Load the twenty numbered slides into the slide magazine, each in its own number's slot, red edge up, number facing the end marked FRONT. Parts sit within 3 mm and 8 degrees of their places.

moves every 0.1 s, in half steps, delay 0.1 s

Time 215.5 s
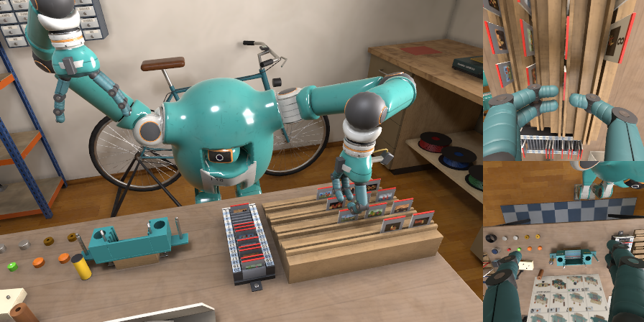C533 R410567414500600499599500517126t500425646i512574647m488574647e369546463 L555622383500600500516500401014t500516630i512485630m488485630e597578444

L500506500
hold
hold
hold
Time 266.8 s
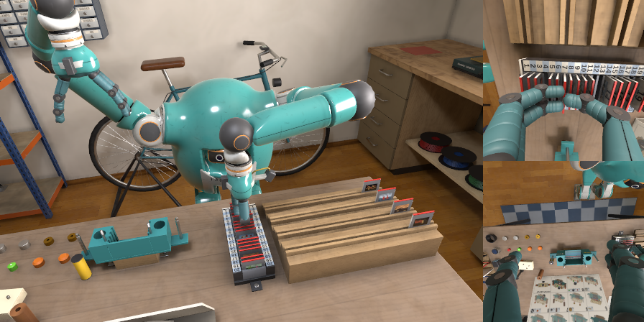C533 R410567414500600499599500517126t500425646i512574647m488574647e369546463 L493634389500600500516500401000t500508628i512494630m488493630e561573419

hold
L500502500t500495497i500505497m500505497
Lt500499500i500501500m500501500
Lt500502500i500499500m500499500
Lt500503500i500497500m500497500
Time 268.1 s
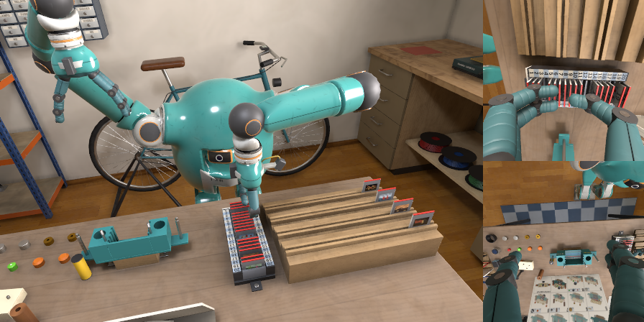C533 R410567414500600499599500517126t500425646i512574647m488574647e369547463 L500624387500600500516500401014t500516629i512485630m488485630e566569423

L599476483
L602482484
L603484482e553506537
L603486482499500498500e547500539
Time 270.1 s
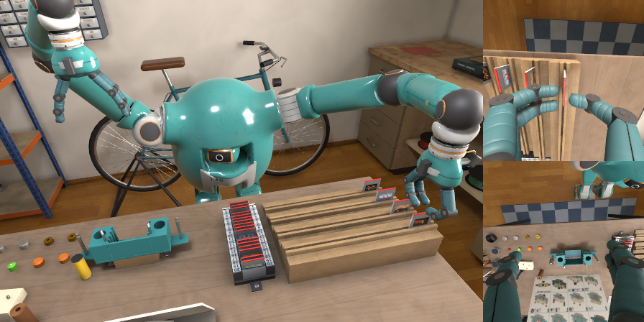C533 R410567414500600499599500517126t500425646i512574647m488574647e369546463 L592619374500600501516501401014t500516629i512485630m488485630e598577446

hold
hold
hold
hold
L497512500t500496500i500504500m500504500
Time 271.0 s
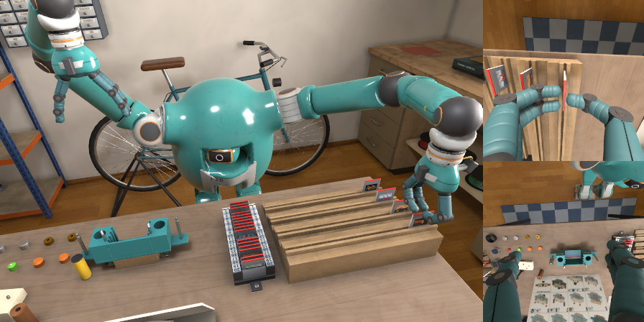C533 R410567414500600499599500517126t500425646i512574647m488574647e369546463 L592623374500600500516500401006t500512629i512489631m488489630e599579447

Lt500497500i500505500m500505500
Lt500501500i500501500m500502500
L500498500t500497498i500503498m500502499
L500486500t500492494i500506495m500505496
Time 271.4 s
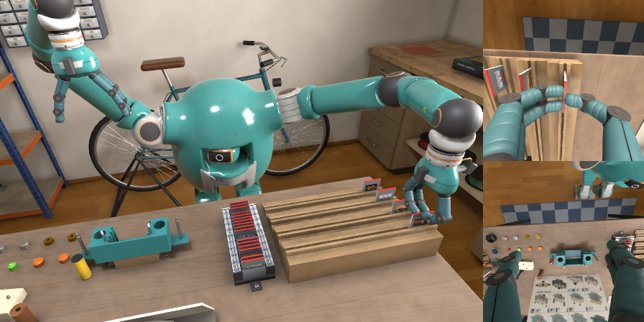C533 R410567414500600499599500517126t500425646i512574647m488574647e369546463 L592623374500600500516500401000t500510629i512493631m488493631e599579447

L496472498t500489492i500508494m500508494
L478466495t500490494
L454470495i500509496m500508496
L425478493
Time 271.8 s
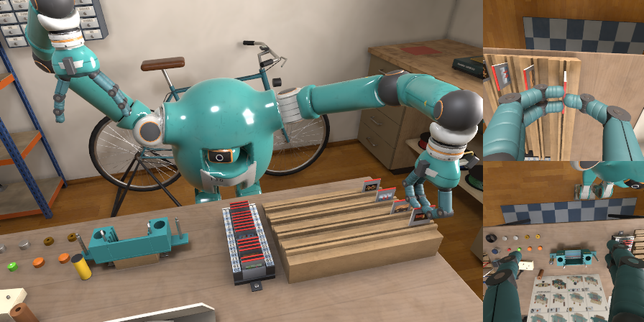C533 R410567414500600499599500517126t500425646i512574647m488574647e369546463 L590618373500600500516500401000t500509628i512494630m488493629e598577446

L402486490
L392490487t500490494i500509495
L389494487e460480466
L390496489e456480464
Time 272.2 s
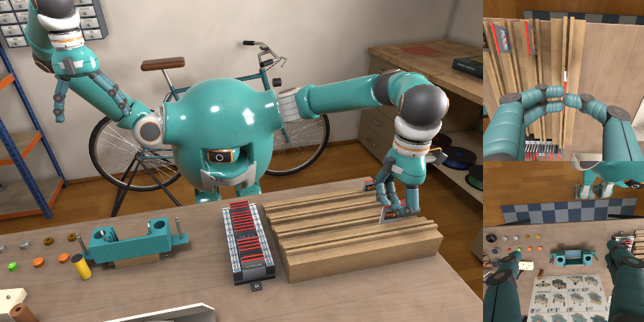C533 R410567414500600499599500517126t500425646i512574647m488574647e369546463 L571615371500600500516500401000t500509628i512494630m488494630e592575440

L390498489
L392500487
L392502487
L392504487
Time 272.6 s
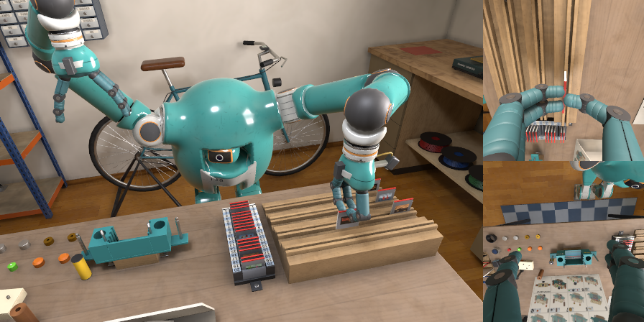C533 R410567414500600499599500517126t500425646i512574647m488574647e369546463 L547614368500600500516500401000t500509628i512494630m488494630e582572432

L390504486
L390506486
L392510487502500499500
L393516489
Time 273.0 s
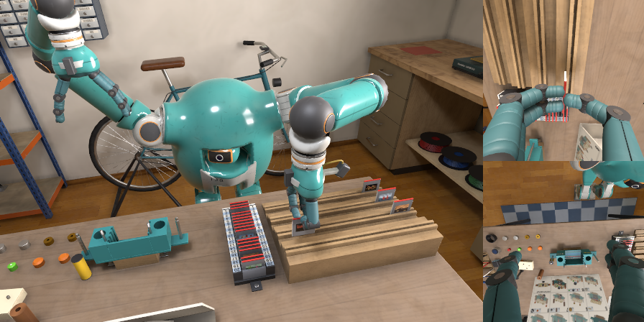C533 R410567414500600499599500517126t500425646i512574647m488574647e369546463 L523615365500600500516500401000t500509628i512494630m488494630e568571423

L397520488
L420528490
L447536493e463510487
L476538497
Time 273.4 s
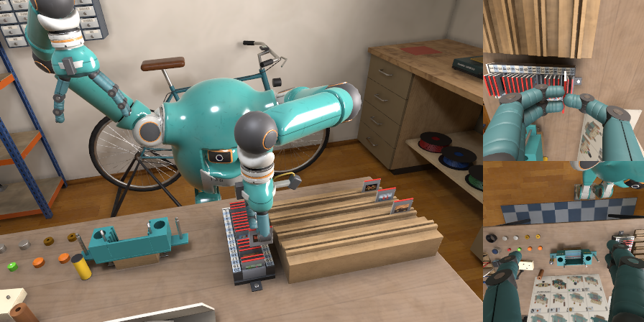C533 R410567414500600499599500517126t500425646i512574647m488574647e369546463 L501620362501600500516500401000t500509628i512494630m488494630e551573416

L492532499
L500522500
L502512499
hold
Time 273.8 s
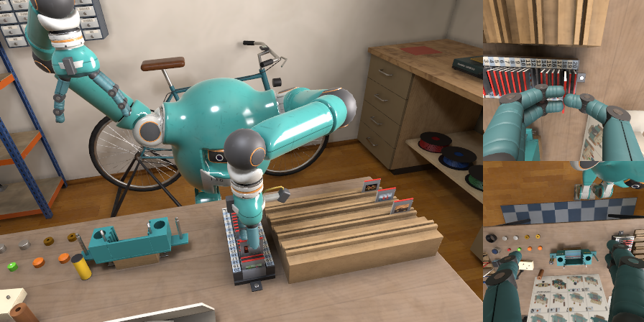C533 R410567414500600499599500517126t500425646i512574647m488574647e369546463 L498626362501600500516500401000t500509628i512494630m488494630e550575415

L501502502
hold
hold
hold
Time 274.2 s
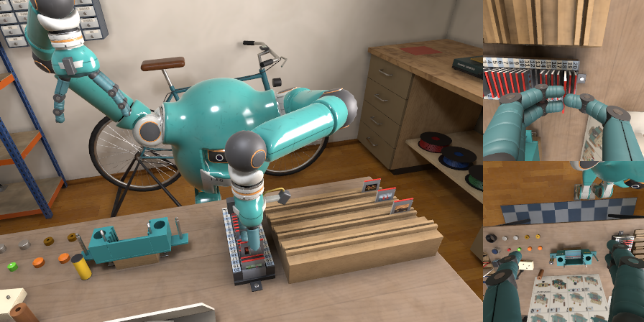C533 R410567414500600499599500517126t500425646i512574647m488574647e369546463 L498627362500600500516500401000t500509628i512494630m488494630e550575415

L498504501
L497506503
L497508503
L498508501
L500510500
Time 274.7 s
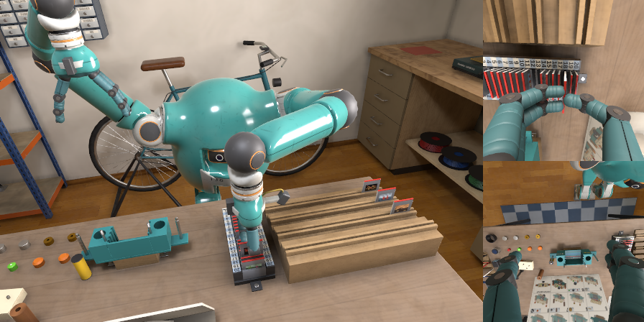C533 R410567414500600499599500517126t500425646i512574647m488574647e369546463 L498628362501600500516500401000t500509628i512494630m488494630e550576415

L500512500
L500514500
L502518499
L502518499
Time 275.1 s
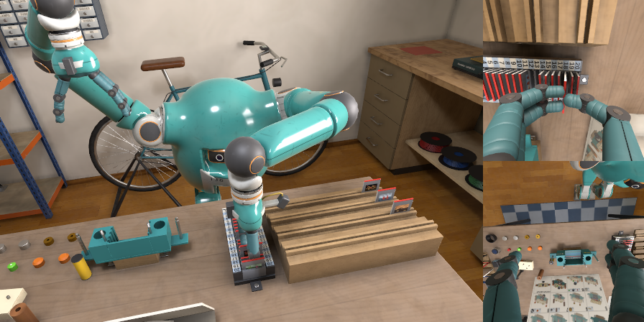C533 R410567414500600499599500517126t500425646i512574647m488574647e369546463 L497631362500600500516500401000t500509628i512494630m488494630e551577414

L502514499
hold
hold
hold
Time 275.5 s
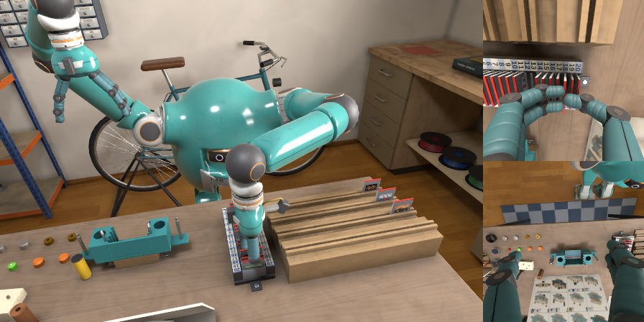C533 R410567414500600499599500517126t500425646i512574647m488574647e369546463 L498634362500600500516500401000t500509628i512494630m488494630e551578414

L500502500t500495497i500505497m500504498
Lt500500499i500501500m500501500
Lt500502500i500499500m500499500
Lt500503500i500497500m500497500
L500498500t500503500i500496500m500496500
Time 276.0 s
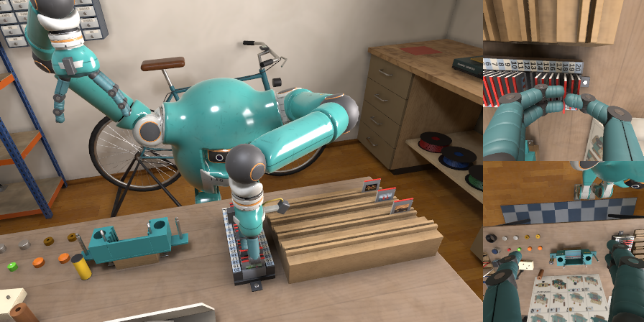C533 R410567414500600499599500517126t500425646i512574647m488574647e369546463 L498634362500600500516500401000t500510629i512493631m488493630e551578414

L500494500t500505500i500492500m500493500
L504478502
L514464504i500496500
L542454512
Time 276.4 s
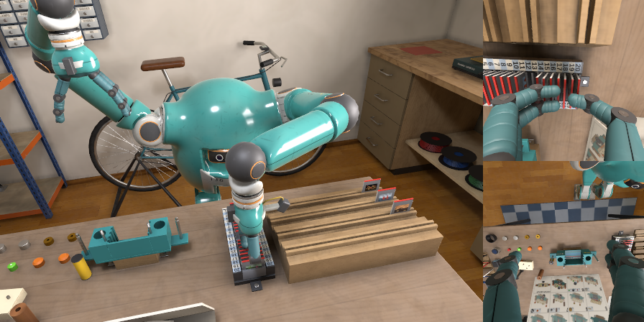C533 R410567414500600499599500517126t500425646i512574647m488574647e369546463 L498632362501600500516500401011t500515629i512486630m488487630e551577414

L574454521t500500501
L594462527
L600470530
L603478531
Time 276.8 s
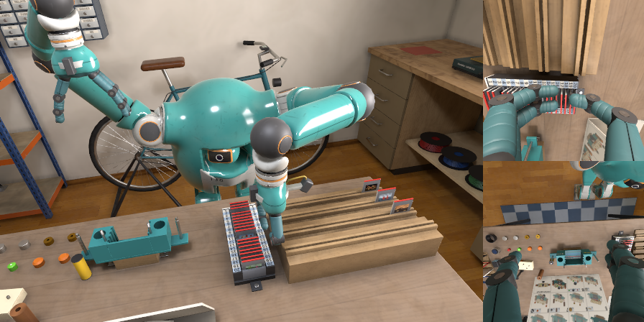C533 R410567414500600499599500517126t500425646i512574647m488574647e369546463 L512623366500600500516500401014t500516629i512485631m488485630e563573420

L604484529e578492551
L604490529
L603492531500500500500
L605494531
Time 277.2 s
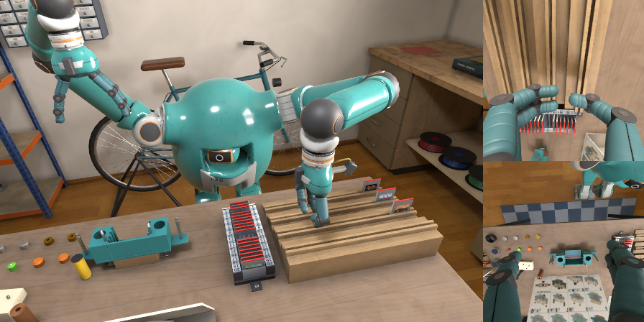C533 R410567414500600499599500517126t500425646i512574647m488574647e369547463 L535619373500600500516500401013t500516630i512485631m488485630e581572431

L605496531
L604498529
L604502529
L605504531e544506560
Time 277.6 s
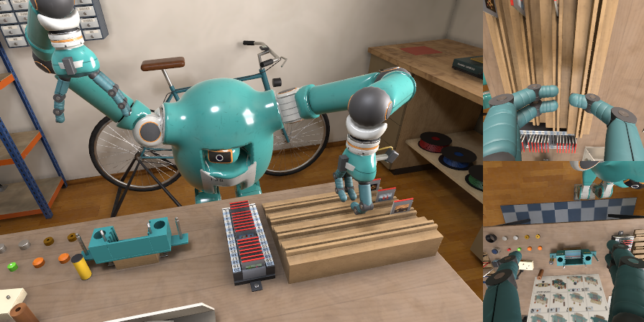C533 R410567414500600499599500517126t500425646i512574647m488574647e369547463 L558618380500600500516500401013t500516630i512485631m488485630e595574443

L604506529
L598510529
L590516525
L562518518
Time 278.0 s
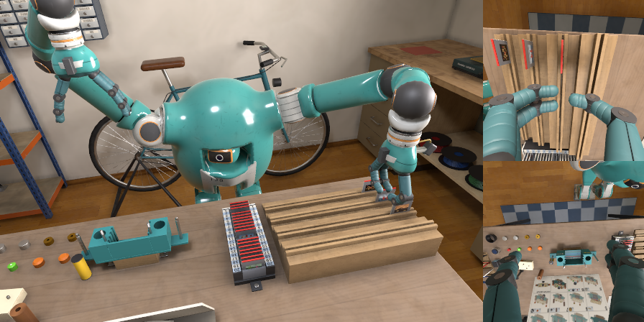C533 R410567414500600499599500517126t500425646i512574647m488574647e369547463 L580619387500600500516500401013t500516630i512485631m488485630e604577456

L533518508
L514514504
L503508500
L500506500
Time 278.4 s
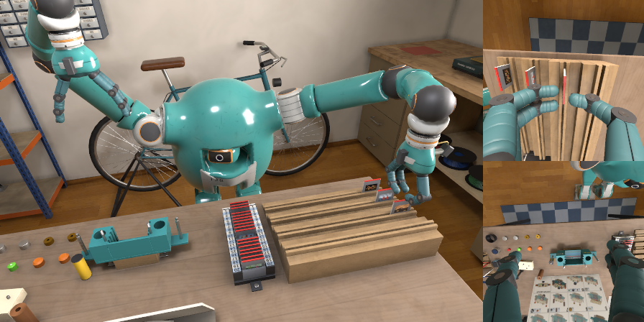C533 R410567414500600499599500517126t500425646i512574647m488574647e369547463 L590623389500600500516500401013t500516630i512485631m488485630e607579461

hold
hold
hold
L497512500t500495500i500505500m500504501
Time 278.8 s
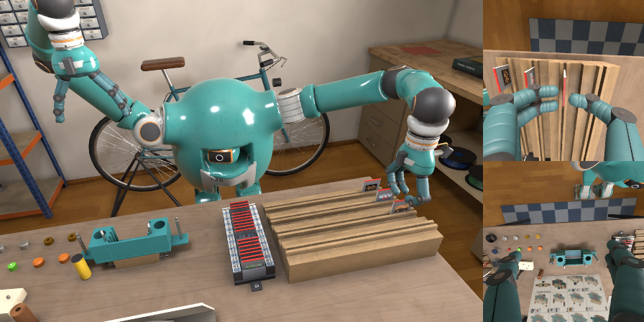C533 R410567414500600499599500517126t500425646i512574647m488574647e369546463 L590624389500600500516500401013t500516630i512485631m488485630e607579461

L497524500
L500522500t500495500i500505500m500505500
L502510499t500496500i500505500m500505500
Lt500496500i500505500m500505500
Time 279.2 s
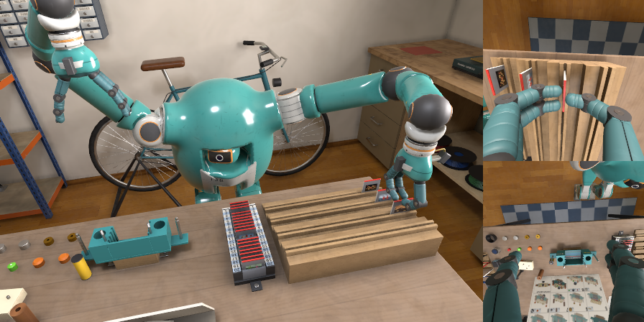C533 R410567414500600499599500517126t500425646i512574647m488574647e369546463 L589627389500600500516500401003t500511630i512490631m488490631e607580461

Lt500496500i500505500m500505500
Lt500499498i500502499m500502499
L500500500t500494495i500505496m500504496
L500488500t500490492i500508494m500508494
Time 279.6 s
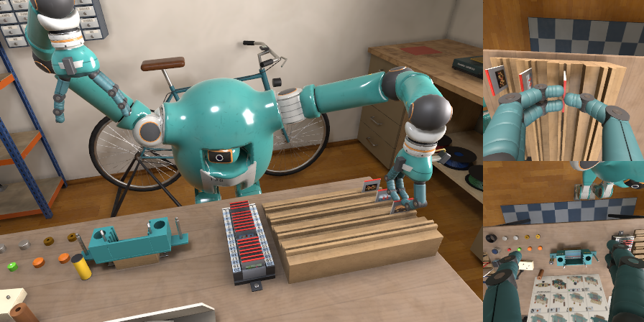C533 R410567414500600499599500517126t500425646i512574647m488574647e369546463 L589627389500600500516500401000t500510630i512493631m488493631e607580461

L497472500t500490492
L477468498t500489493i500509495m500509495
L454474495
L424482489e481482472
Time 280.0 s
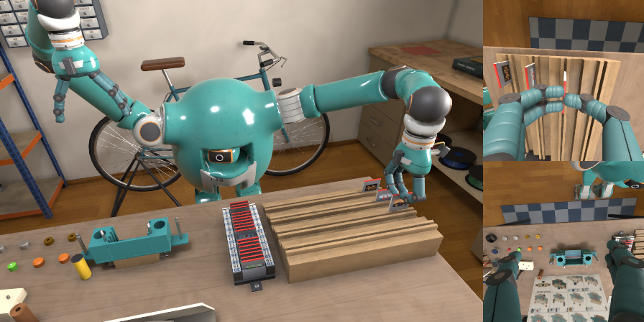C533 R410567414500600499599500517126t500425646i512574647m488574647e369546463 L586622389500600500516500401000t500508629i512493630m488493630e606579460

L402488487
L392492487
L392496487
L393496486
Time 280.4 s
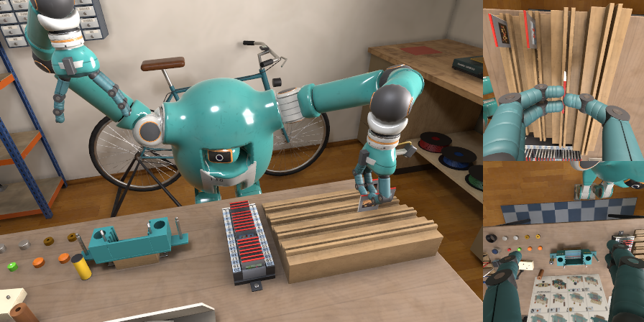C533 R410567414500600499599500517126t500425646i512574647m488574647e369546463 L565620386501600500516500401000t500508629i512493630m488493630e601576452

L393496486e453480448
L393498486
L393498486
L393500486
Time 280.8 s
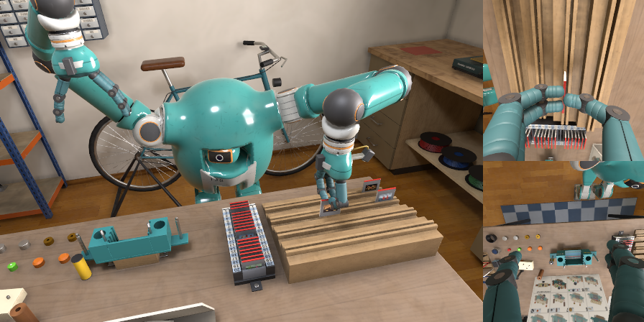C533 R410567414500600499599500517126t500425646i512574647m488574647e369546463 L541619383501600500516500401000t500508629i512493630m488493630e591572440

L392500485
L392502485
L393504486e423486456
L395504488
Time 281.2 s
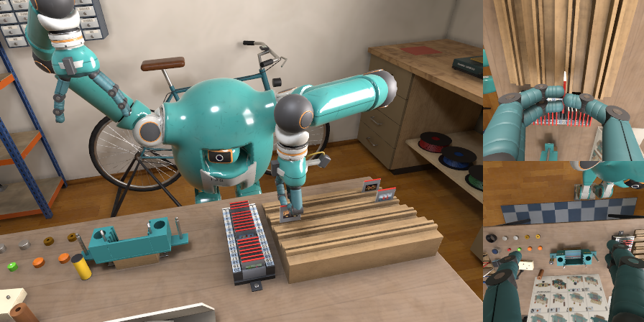C533 R410567414500600499599500517126t500425646i512574647m488574647e369546463 L518619379500600500516500401000t500508629i512493630m488493630e577570428

L397506488
L416514488
L440520491
L470526496
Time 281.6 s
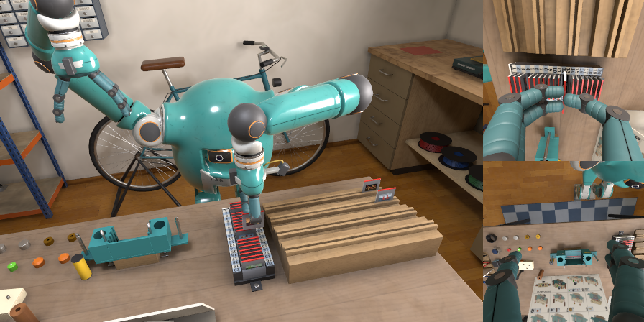C533 R410567414500600499599500517126t500425646i512574647m488574647e369546463 L498622377500600500516500401000t500508629i512493630m488493630e560569420

L492528499
L500522500
L500512500
hold
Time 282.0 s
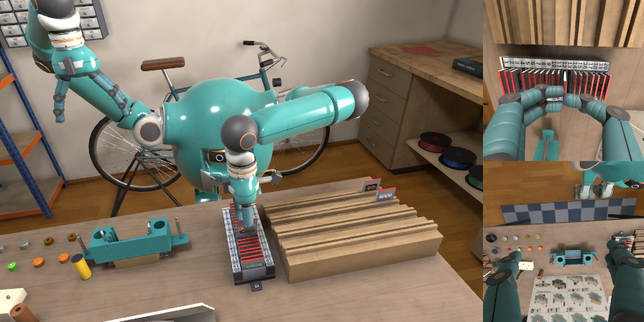C533 R410567414500600499599500517126t500425646i512574647m488574647e369546463 L495627376500600500516500401000t500508629i512493630m488493630e557572418

hold
L503500500
hold
hold
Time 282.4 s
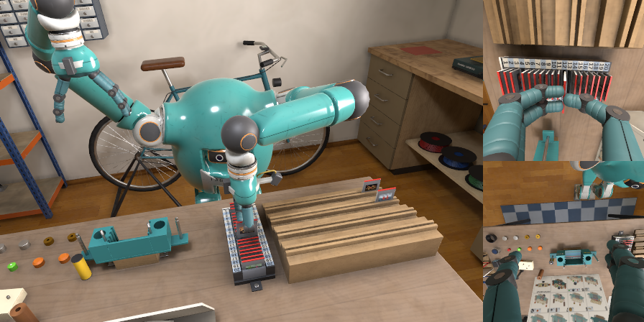C533 R410567414500600499599500517126t500425646i512574647m488574647e369546463 L495627376500600499516499401000t500508629i512493630m488493630e557572418

hold
L498506501
L498512501
L498514501
L500514500
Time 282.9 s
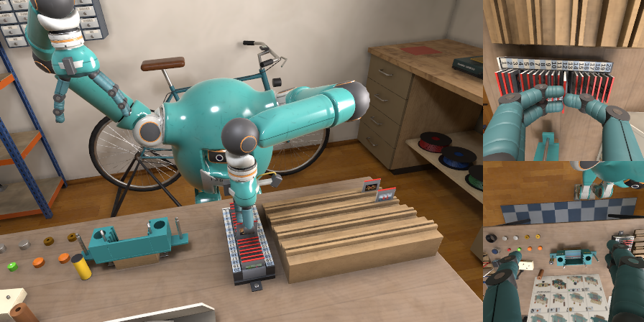C533 R410567414500600499599500517126t500425646i512574647m488574647e369547463 L495629377500600499516499401000t500508629i512493630m488493630e558572418

L499516498
L499518498
L500518500
L502514499
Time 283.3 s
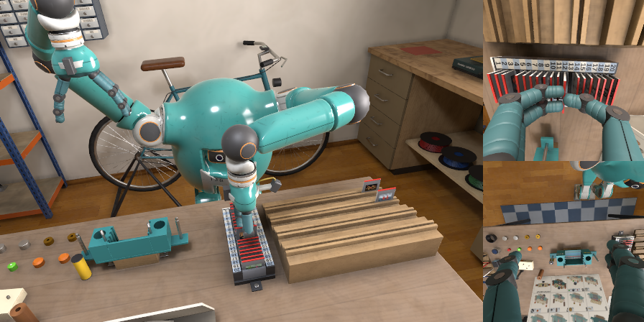C533 R410567414500600499599500517126t500425646i512574647m488574647e369546463 L495632376500600500516500401000t500508629i512493630m488493630e558574417

hold
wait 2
L500502500t500495497i500505497m500504498
L500504500t500500499i500501500m500501500
Lt500502500i500499500m500499500
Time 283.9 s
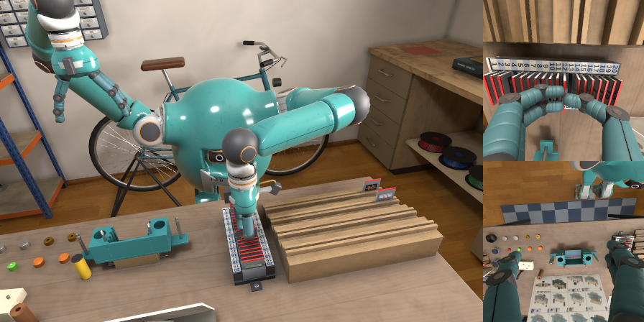C533 R410567414500600499599500517126t500425646i512574647m488574647e369546463 L495634376500600499516499401000t500508629i512493630m488493630e558575417

L500500500t500503500i500497500m500497500
L500498500t500503500i500496500m500496500
L500492500t500505500i500493500m500494500
L504478502m500495500
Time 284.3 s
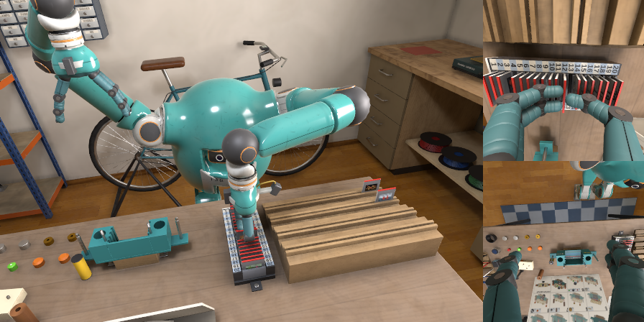C533 R410567414500600499599500517126t500425646i512574647m488574647e369546463 L495634376500600499516499401004t500512629i512491630m488491630e558575417

L514462504
L543454513
L572452523
L594460530
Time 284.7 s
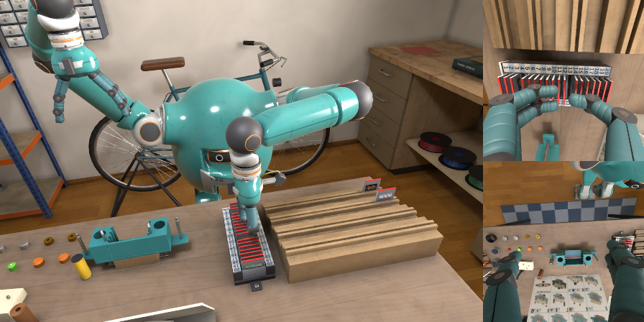C533 R410567414500600499599500517126t500425646i512574647m488574647e369546463 L499627378500600499516499401013t500516629i512485630m488486630e561572419

L603472531m500499500e582486553
L604480532
L604486532
L605492534
